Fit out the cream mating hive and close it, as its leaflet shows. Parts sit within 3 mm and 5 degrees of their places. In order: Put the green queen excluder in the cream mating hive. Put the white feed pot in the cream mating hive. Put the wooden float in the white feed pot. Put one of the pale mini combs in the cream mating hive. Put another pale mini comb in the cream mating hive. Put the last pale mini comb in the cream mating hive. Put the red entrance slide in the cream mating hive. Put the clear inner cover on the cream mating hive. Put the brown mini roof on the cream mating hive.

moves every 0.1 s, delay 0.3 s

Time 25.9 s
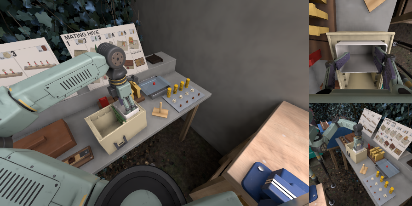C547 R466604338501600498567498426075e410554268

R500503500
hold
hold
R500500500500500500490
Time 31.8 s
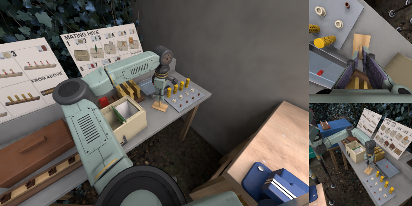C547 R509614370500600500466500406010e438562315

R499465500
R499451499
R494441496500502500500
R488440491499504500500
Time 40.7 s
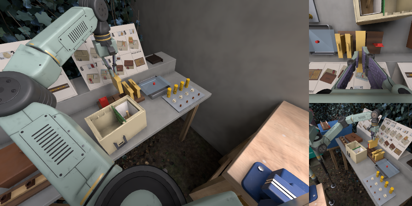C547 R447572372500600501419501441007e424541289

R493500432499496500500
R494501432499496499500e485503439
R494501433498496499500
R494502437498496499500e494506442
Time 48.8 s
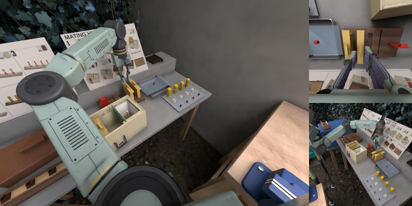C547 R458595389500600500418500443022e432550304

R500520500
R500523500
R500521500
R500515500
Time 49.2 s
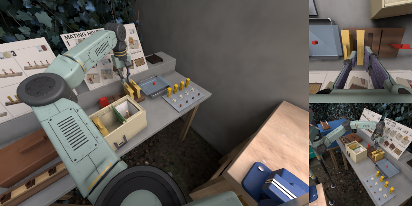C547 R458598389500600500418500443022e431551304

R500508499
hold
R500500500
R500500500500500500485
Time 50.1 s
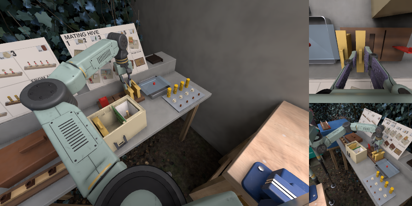C547 R458606389500600500418500443014e429555304

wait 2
R500493500
R500485500
R500473500
R500464500
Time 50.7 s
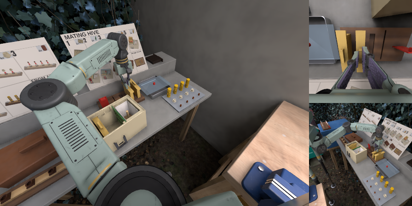C547 R458606389500600500418500443007e429555304

R500452498
R500444494
R498445483500499500500
R496450470500498500500
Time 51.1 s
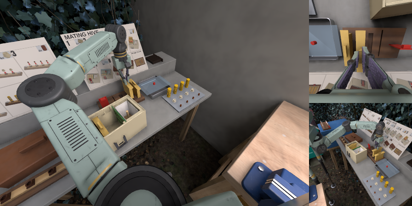C547 R458596389500600500418500443007e431551304

R493464456500497500500
R491477446500497500500
R490490441499497500500e473490448
R491497438499496499500e474494445
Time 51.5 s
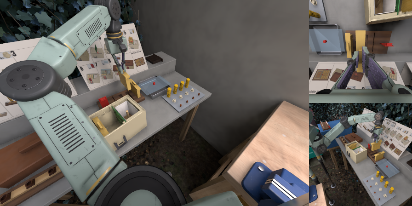C547 R457572380500600500419500441007e430538296

R491501437499496499500e476499444
R491501437499496499500e480502445
R491501437498497500500e484503444
R492501440498497500500e488506446
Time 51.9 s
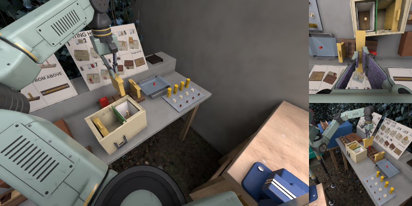C547 R453568356500600501422501437007e419536273

R492503443499497499500e490509448
R493505451499497499500e493510454
R495508468
R498510486
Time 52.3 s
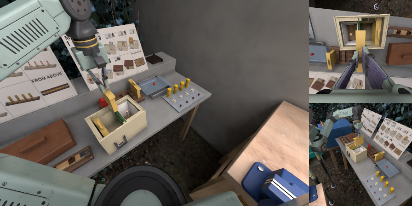C547 R449568331499600501425500434007e414538250

R500508496
hold
hold
hold
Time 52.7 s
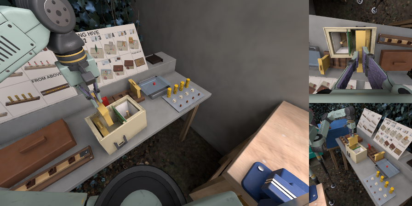C547 R448571320500600501426500432007e412541242

hold
R499507500499499500500
R499515500
R500527500500499501500
R500536500501499501500
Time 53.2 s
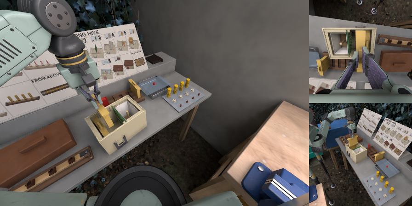C547 R448572319500600500426500432007e412541242

R500541499502500501500
R500540499502500501500e495517493
R501530500
R500517500501500501500
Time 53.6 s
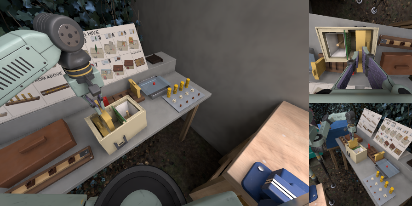C547 R448582319499600500428499431007e410546241

R500507500
hold
hold
hold
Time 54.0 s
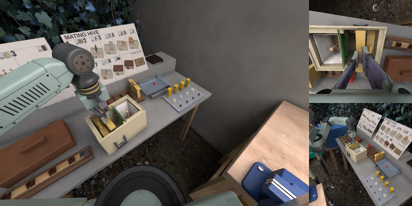C547 R448595319498600502427499431007e409551239

hold
R500501500
R500503501
R500505500
hold
R500504499
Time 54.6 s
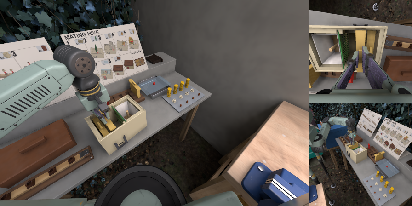C547 R448596319498600502427499431007e408552239

R500505500
R500506500499500499500
R500505500
R500505500
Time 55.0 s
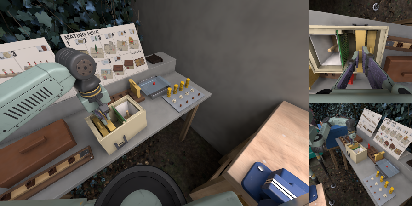C547 R448597319498600502427499431007e408552239

R500506501499500499500
R500506501
R500506500
R500505500500500499500
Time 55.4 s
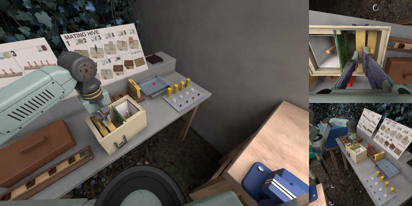C547 R448599319499600501427499431007e408554239

R500503500
hold
hold
hold
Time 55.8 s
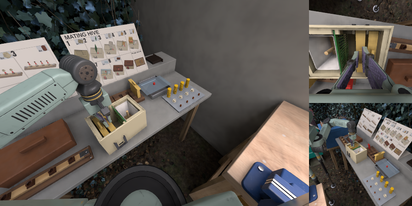C547 R448602319500600500427500431007e407555240

R500500500500500500509
hold
hold
hold
R500496500
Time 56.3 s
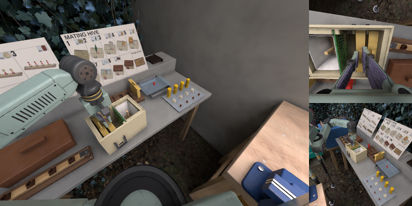C547 R448602319500600500427500431010e407555240

R500488500
R502479509500501500500
R506473524
R510477541499502500505
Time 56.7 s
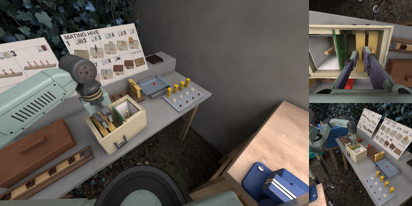C547 R448600319500600500427500431017e408554240

R514488554500503500500
R516497562500504500500
R517501564501504501500e516492562
R517501563501504501500
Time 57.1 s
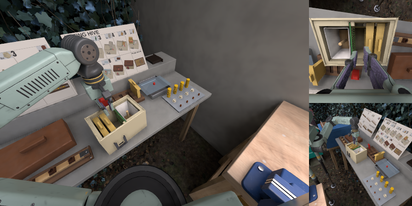C547 R450591331501600499426500433019e409550250

R517500564501503500500
R517501566501503500500
R516502565502504501500
R516504562502504501500
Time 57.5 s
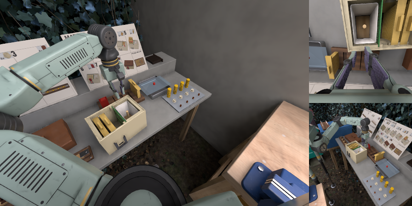C547 R458591357500600498422499437022e415547276

R515505559502503500500
R512508548502502500500
R508510532501502501500
R504508518
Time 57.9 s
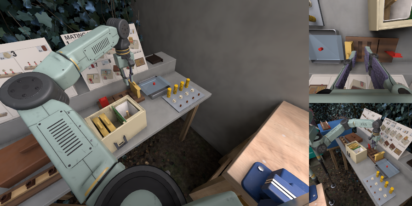C547 R466592387501600499419500441022e433549305

R501504507
hold
hold
R500500500501500500500
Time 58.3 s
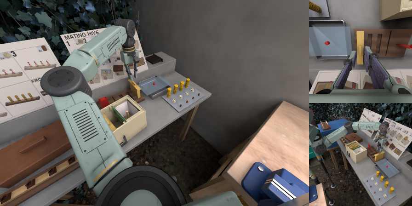C547 R468595396500600499418499443022e440551312

hold
hold
R500506500
R500512500
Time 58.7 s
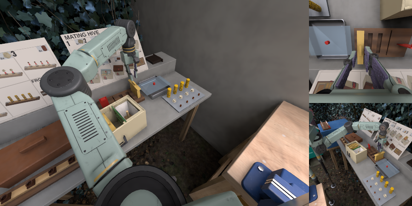C547 R468595396500600500418500443022e439551312

R499519500
R499523500
R500522500
R500516500
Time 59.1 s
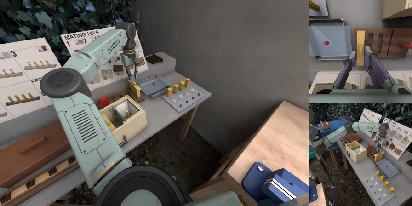C547 R468599396500600500418500443022e438553312

R500508500
hold
hold
R500500500500500500485
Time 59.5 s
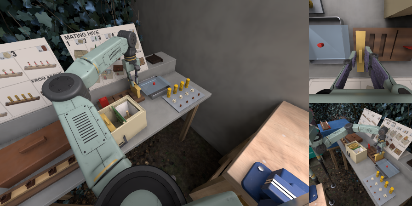C547 R468606396500600500418500443022e437556312

hold
hold
hold
hold
hold
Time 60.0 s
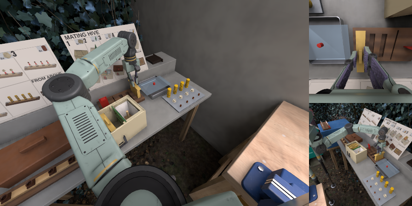C547 R468606396500600500418500443014e437556312

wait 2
R500493500
R500485500
R500473500
R500464499
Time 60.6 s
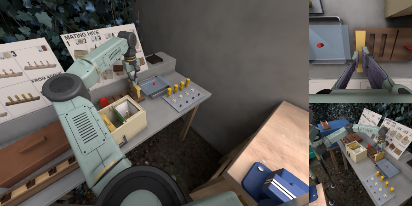C547 R468605396500600500418500443007e437556312

R499453497
R498445492500499500500
R496444479
R494453465500498500500
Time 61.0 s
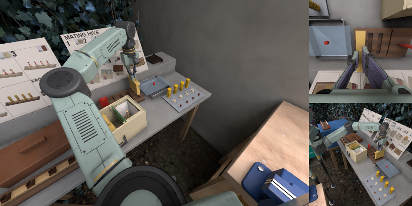C547 R468591395500600500418500443007e439549311

R491466453500497500500
R489477446499497500500
R488488441499497500500
R488495440499496500500e470493448
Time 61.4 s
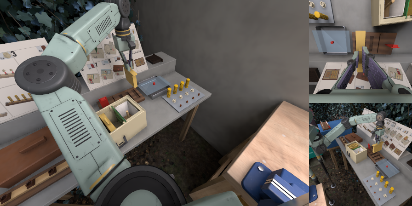C547 R466573385500600501419501441007e438541306

R487499437499496499500e472496445
R488500439499497499500e476500446
R488501438498497499500e479503445
R488501440498496500500
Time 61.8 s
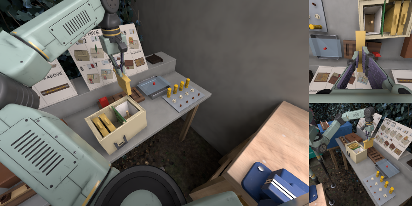C547 R460568358500600501423501437007e423536281

R489503444498496500500
R491505451499497499500
R494509468
R497511486
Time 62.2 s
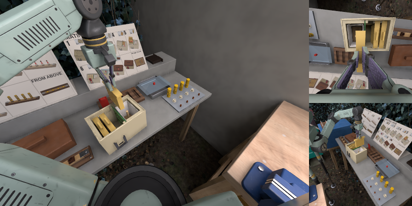C547 R455568334499600501426500433007e415537258

R499508496
R500503499
hold
hold
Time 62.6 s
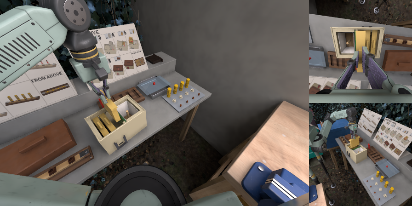C547 R454571325500600501427501432007e412541250

hold
R500507500
R500515500499499501500
R500527499500499501500
R500536499501500501500e494513494
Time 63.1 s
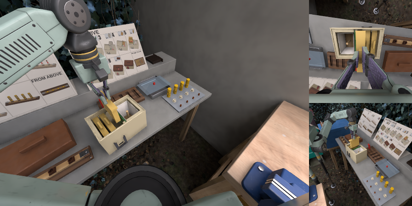C547 R454571325500600500427500432007e412541250

R500542499502500501500
R500539500502500502500
R500528500
R500517500
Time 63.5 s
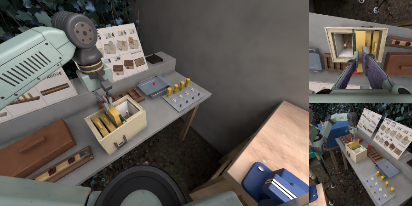C547 R454584325499600500427499431007e410547249

R500507500
hold
hold
hold
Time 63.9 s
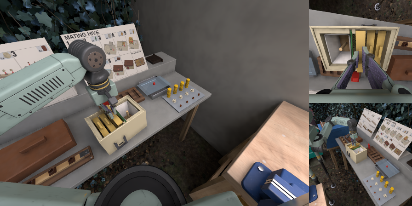C547 R454595325497600502427499431007e409550248

hold
R500501500
R500503501
R500504500501501500500
R500504500
R500503499500500499500
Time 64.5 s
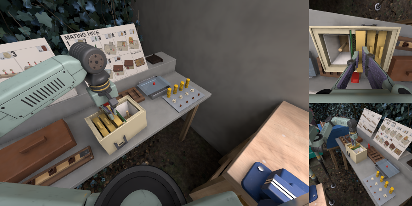C547 R454596325497600502427499431007e408551248

R501504500
R500506500
R500506500499500500500
R500506500499500499500
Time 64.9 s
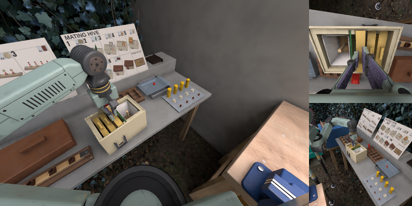C547 R454597325498600502427500432007e408552248

R500506501499500499500
R499506501499500499500
R499505500
R500505500
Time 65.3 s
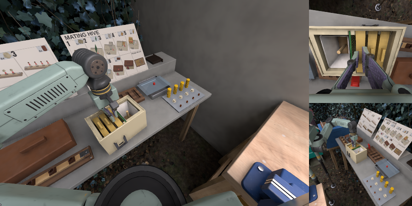C547 R454600325499600501427500432007e408553248

hold
R500501500
hold
hold
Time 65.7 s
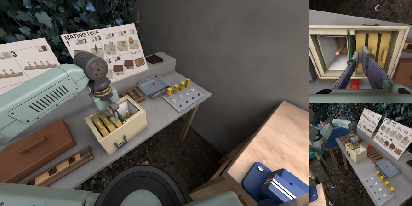C547 R454602325500600500427500432007e407555248

R500500500499500499509
hold
R500500500500500500500
hold
R500496500
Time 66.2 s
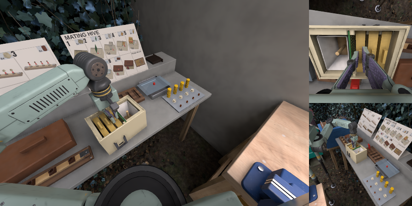C547 R454602325500600500427500432014e407555249

R500489500
R495481506
R488474516
R479477529501500501533
